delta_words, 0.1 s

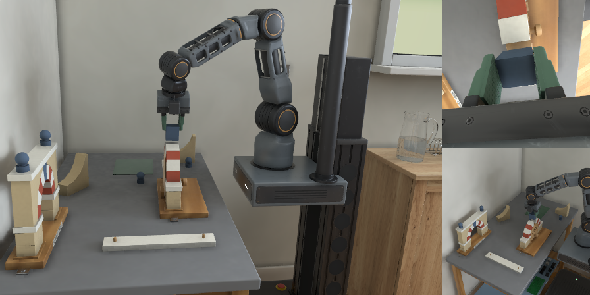R -138 267 1271, -5 96 26, 98 0 17, 39. Base. Camera 510, 1 25 97, 100 -5 0

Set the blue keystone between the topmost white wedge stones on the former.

R down 9 tipaway 0 close 39 B500500500
